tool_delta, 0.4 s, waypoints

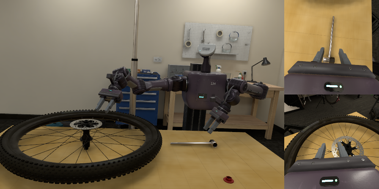R -174 284 1006, -31 55 -78, -93 -2 36, 40. L 376 400 1124, -53 85 -6, -8 1 100, 49. Camera 491, 1 20 98, 100 -5 0

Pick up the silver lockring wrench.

R474442460522492485500 L478494489497492503500
